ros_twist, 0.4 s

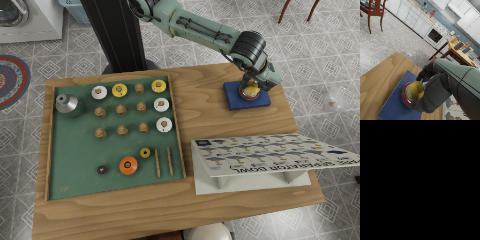R 495 541 88, 0 0 -100, 2 100 0, 53, tips 18 19 149, 31 91 150, 8 92 150, -13 52 67. Base. Camera 821 173 707, -34 11 -94, 15 99 6

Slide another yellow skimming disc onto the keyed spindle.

twist: {linear: {x: 0.000, y: -0.001, z: 0.153}, angular: {x: 0.00, y: 0.00, z: 0.00}}
gripper: {position: 0.068}
thumb: {thumb_x: 0.002, thumb_y: -0.015, thumb_z: 0.000}
index: {index_x: -0.001, index_y: 0.020, index_z: 0.000}
middle: {middle_x: 0.000, middle_y: 0.022, middle_z: 0.000}
ring: {ring_x: 0.000, ring_y: -0.003, ring_z: 0.017}
cmd_vel: {linear: {x: 0.000, y: 0.000}, angular: {z: 0.000}}
